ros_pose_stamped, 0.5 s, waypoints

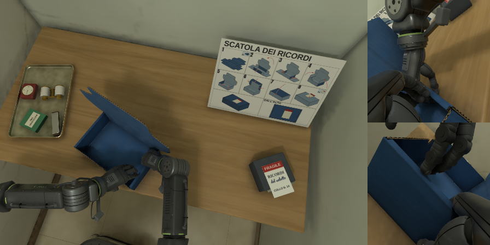R 621 -125 798, 2 7 -100, 18 98 8, 3, tips 13 34 103, 18 50 105, 4 49 104, -10 48 101, -23 48 91. L 532 -72 864, 9 -7 -99, -80 59 -11, 71, tips 13 2 104, 17 -82 105, 4 -81 105, -11 -81 102, -24 -82 89. Base. Camera 499 -304 1769, 32 11 -94, 29 -96 -1
right_pose: {position: {x: 0.6206, y: -0.1248, z: 0.7982}, orientation: {x: 0.088, y: 0.995, z: 0.038, w: 0.004}}
right_gripper: {position: 0.0033}
right_thumb: {thumb_x: 0.0129, thumb_y: 0.0338, thumb_z: 0.1029}
right_index: {index_x: 0.0183, index_y: 0.0503, index_z: 0.1049}
right_middle: {middle_x: 0.0037, middle_y: 0.0491, middle_z: 0.1035}
right_ring: {ring_x: -0.0104, ring_y: 0.0482, ring_z: 0.1014}
right_little: {little_x: -0.0228, little_y: 0.0481, little_z: 0.0915}
left_pose: {position: {x: 0.5322, y: -0.0718, z: 0.8640}, orientation: {x: -0.448, y: 0.892, z: -0.050, w: 0.025}}
left_gripper: {position: 0.0711}
left_thumb: {thumb_x: 0.0129, thumb_y: 0.0022, thumb_z: 0.1041}
left_index: {index_x: 0.0171, index_y: -0.0816, index_z: 0.1051}
left_middle: {middle_x: 0.0039, middle_y: -0.0814, middle_z: 0.1052}
left_ring: {ring_x: -0.0106, ring_y: -0.0815, ring_z: 0.1025}
left_little: {little_x: -0.0235, little_y: -0.0819, little_z: 0.0890}
base: {forward: 0.0000, left: 0.0000, turn_left: 0.000}

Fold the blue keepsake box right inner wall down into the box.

right_pose: {position: {x: 0.6199, y: -0.1242, z: 0.7959}, orientation: {x: 0.086, y: 0.996, z: 0.038, w: 0.002}}
right_gripper: {position: 0.0056}
right_thumb: {thumb_x: 0.0128, thumb_y: 0.0322, thumb_z: 0.1032}
right_index: {index_x: 0.0181, index_y: 0.0522, index_z: 0.1051}
right_middle: {middle_x: 0.0035, middle_y: 0.0509, middle_z: 0.1038}
right_ring: {ring_x: -0.0104, ring_y: 0.0498, ring_z: 0.1013}
right_little: {little_x: -0.0231, little_y: 0.0487, little_z: 0.0915}
left_pose: {position: {x: 0.5330, y: -0.0712, z: 0.8527}, orientation: {x: -0.451, y: 0.892, z: -0.031, w: 0.017}}
left_gripper: {position: 0.0705}
left_thumb: {thumb_x: 0.0128, thumb_y: 0.0023, thumb_z: 0.1041}
left_index: {index_x: 0.0182, index_y: -0.0796, index_z: 0.1061}
left_middle: {middle_x: 0.0037, middle_y: -0.0806, middle_z: 0.1054}
left_ring: {ring_x: -0.0106, ring_y: -0.0816, ring_z: 0.1025}
left_little: {little_x: -0.0237, little_y: -0.0818, little_z: 0.0891}
base: {forward: 0.0000, left: -0.0001, turn_left: 0.000}
